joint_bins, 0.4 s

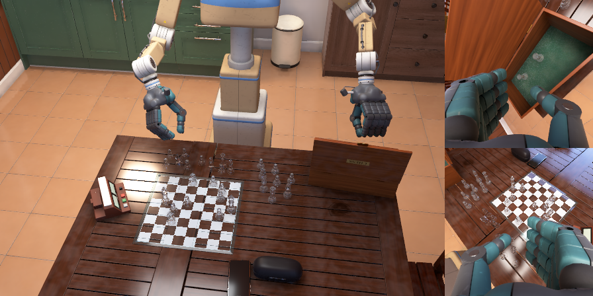R joints 13 16 92 41 -75 49, 575 -199 205, 43 44 -79, 70 -71 -1, 33, tips 0 -31 181, 43 28 184, 14 28 184, -14 28 184, -43 28 184. L joints -13 49 99 38 -45 39, 473 544 197, 63 9 -77, -65 -48 -59, 49, tips 0 39 181, 43 -36 183, 14 -36 183, -14 -36 183, -43 -36 183. Torso joints 699. Camera 1947 221 1353, -74 -12 -66, -14 99 -2

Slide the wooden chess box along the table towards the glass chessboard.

128 128 128 128 128 128 54 128 128 128 128 128 128 128 128 128 128 128 128 128 128 128 120 133 125 157 137 54 81 128 128 128 128 128 128 128 128 128 128 128 128 128 128 128 128
